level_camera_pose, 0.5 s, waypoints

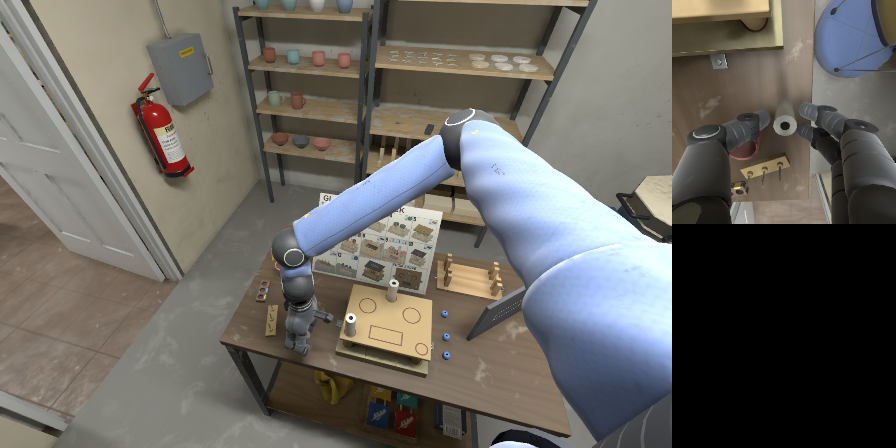R -90 840 414, 0 100 0, -36 0 -93, 36, tips 0 -30 176, 15 29 178, -15 28 178. Base. Camera 909, 0 68 73, 100 0 0
R478710354500600500464500407036t500500500i500500500m500500500 B500500500

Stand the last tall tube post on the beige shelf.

R477710354500600500464500407027t500504500i500496500m500496500
